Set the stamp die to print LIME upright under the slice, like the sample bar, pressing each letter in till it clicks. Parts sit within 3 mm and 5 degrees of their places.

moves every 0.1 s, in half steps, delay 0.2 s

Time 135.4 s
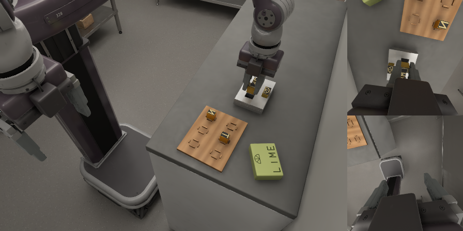C552 R446587307500600500448500415094e430465327 L546629368500600501414500552021e514516393

L498508501
L498510501
L499510502
L499510502
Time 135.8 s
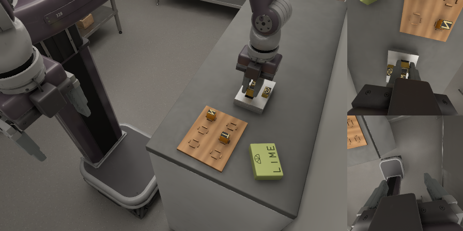C552 R446587307500600500448500415094e430465327 L546632367500600501414500552021e514518393

L501508502
L500508500
L499510502
L499510502
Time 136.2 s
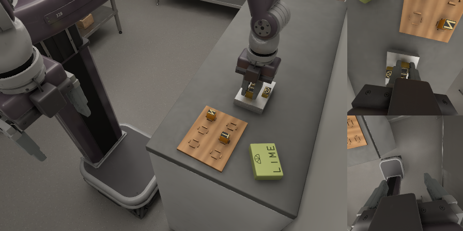C552 R446587307500600500448500415094e430465327 L546634367500600501414500552021e514521393

L499510502
L499512502
L499516502
L499522502
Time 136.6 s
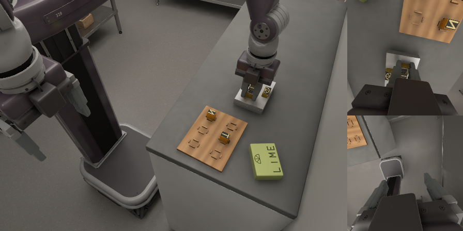C552 R446587308500600500448500415094e430465327 L546636367501600501414500552021e514522393

L499526502
L501500502
hold
hold
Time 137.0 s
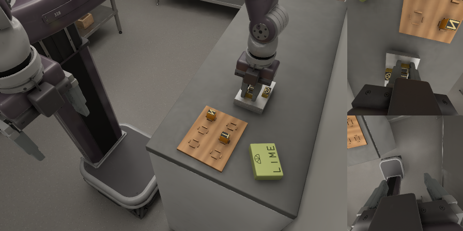C552 R445587308500600500448500415094e430465327 L546636367501600501414500552021e514522392

hold
hold
hold
L501494502
